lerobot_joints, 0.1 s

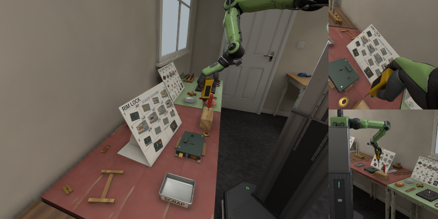R joints -59 92 130 -62 116, 299 -408 281, -3 -7 -100, 85 -52 1, 36, tips 14 22 124, 21 72 125, 4 74 126, -13 64 121. Torso joints 919. Base. Camera 896 182 550, -44 -78 -45, -88 48 3
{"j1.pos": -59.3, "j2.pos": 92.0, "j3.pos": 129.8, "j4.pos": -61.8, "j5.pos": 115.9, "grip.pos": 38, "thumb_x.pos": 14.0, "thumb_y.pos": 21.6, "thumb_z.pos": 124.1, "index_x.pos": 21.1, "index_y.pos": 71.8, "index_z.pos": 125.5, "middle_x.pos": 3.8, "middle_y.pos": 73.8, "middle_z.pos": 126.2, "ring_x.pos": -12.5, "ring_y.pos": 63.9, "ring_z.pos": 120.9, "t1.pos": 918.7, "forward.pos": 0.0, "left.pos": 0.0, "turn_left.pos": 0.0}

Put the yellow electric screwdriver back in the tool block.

{"j1.pos": -59.2, "j2.pos": 91.8, "j3.pos": 129.9, "j4.pos": -61.8, "j5.pos": 115.8, "grip.pos": 22, "thumb_x.pos": 16.3, "thumb_y.pos": 53.6, "thumb_z.pos": 113.1, "index_x.pos": 20.3, "index_y.pos": 52.9, "index_z.pos": 119.9, "middle_x.pos": 4.4, "middle_y.pos": 60.0, "middle_z.pos": 121.9, "ring_x.pos": -12.5, "ring_y.pos": 62.9, "ring_z.pos": 120.9, "t1.pos": 918.8, "forward.pos": -17.3, "left.pos": 0.6, "turn_left.pos": -3.9}
